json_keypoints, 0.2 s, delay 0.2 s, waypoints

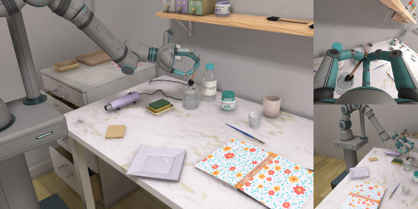R 238 780 220, 65 73 -22, 71 -68 -15, 6, tips 0 -17 160, 10 7 159, -7 6 160. Camera 1063 -112 620, -71 56 -43, 64 77 -5
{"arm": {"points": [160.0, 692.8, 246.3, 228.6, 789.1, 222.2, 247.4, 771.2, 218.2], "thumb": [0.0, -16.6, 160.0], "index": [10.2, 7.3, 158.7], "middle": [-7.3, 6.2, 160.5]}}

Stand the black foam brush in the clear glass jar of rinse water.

{"arm": {"points": [152.3, 682.6, 194.5, 222.9, 776.8, 169.2, 237.2, 763.1, 166.1], "thumb": [0.0, -13.4, 158.0], "index": [9.1, 5.5, 157.5], "middle": [-4.3, 2.4, 156.8]}}
